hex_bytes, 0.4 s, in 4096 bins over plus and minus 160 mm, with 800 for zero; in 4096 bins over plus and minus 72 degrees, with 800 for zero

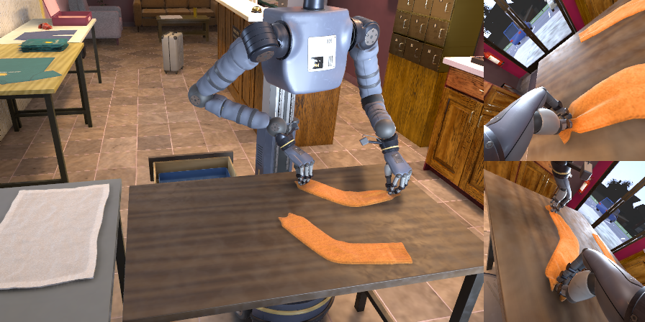R 249 735 1297, 9 99 -7, 79 -12 -61, 1, tips 15 32 125, 21 47 124, 4 50 126, -13 48 122, -28 52 110. L 551 736 1235, 0 100 0, -38 0 92, 0, tips 15 -38 126, 21 -52 126, 4 -51 126, -12 -47 122, -27 -49 110. Base. Camera 885, 1 46 89, 100 -2 0

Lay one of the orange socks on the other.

72C8B35FF6E47FC7FFFFF80789B7D07FB7CA7E68007DB7EF80080080080080080088073F5E28617FC800FFF84A6086CB7DE90576C80C86E7B2800800800800800800800800800
